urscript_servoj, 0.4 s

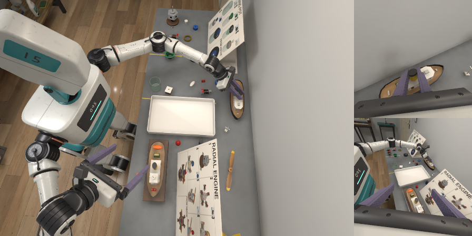R joints 89 49 -30 98 -62 101 -11, 410 -166 348, 19 73 -65, 97 -24 2, 128. L joints 88 46 -89 59 -99 39 10, 777 383 70, 77 -8 -63, -11 -99 0, 26. Torso joints 199. Base. Camera 602 -244 1004, -12 38 -92, 95 31 1
servoj([1.5573, 0.8620, -0.5163, 1.7179, -1.0881, 1.7616, -0.2000]) # right
rq_move(0) # right
servoj([1.5403, 0.8023, -1.5490, 1.0211, -1.7272, 0.6737, 0.1773]) # left
rq_move(203) # left
set_torso([0.199])
set_base([0.000, 0.000, 0.0000])

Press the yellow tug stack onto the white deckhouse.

servoj([1.5558, 0.8638, -0.5149, 1.7204, -1.0872, 1.7605, -0.1999]) # right
servoj([1.5447, 0.8027, -1.5479, 1.0220, -1.7280, 0.6750, 0.1766]) # left
rq_move(254) # left
set_base([0.000, 0.000, 0.0001])
